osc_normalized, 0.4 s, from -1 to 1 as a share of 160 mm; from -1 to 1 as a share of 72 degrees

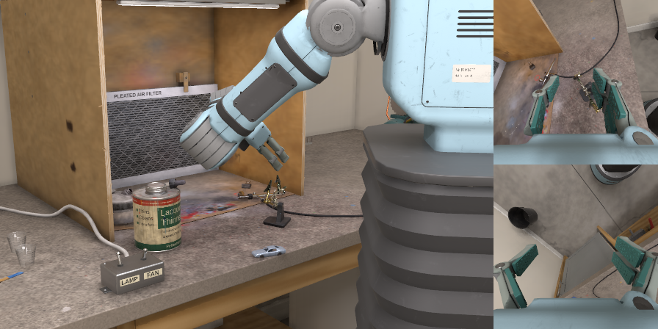R 521 -387 1126, 0 0 -100, 0 100 0, 120. L 497 346 1046, 69 -35 -63, -63 -72 -29, 58. Camera -885 245 1353, 97 11 -23, 11 -99 0

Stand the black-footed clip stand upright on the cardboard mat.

[0.000, 0.000, 0.000, 0.000, 0.000, 0.000, -1.00, 0.137, -0.090, -0.085, -0.222, 0.026, 0.285, 0.03]
